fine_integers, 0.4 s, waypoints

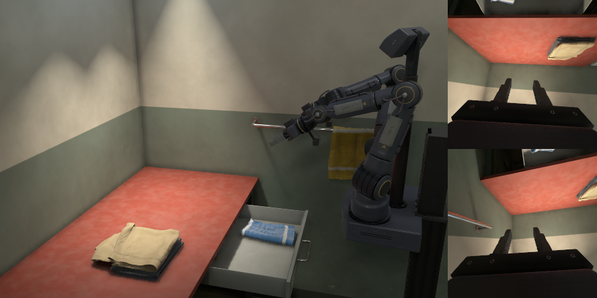R 453 -150 1231, 82 0 -58, 0 100 0, 46. L 452 144 1230, 82 0 -57, 0 100 0, 46. Base. Camera -40 1787 1768, 38 -87 -32, -92 -40 -2
45298,-14989,123064,-23,21838,50,4600,45213,14422,123011,-29,21813,31,4579,0,0,0

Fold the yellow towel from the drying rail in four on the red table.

45185,-14910,123117,-27,21830,42,4652,45101,14512,123041,-36,21806,26,4579,-546,2695,-1665
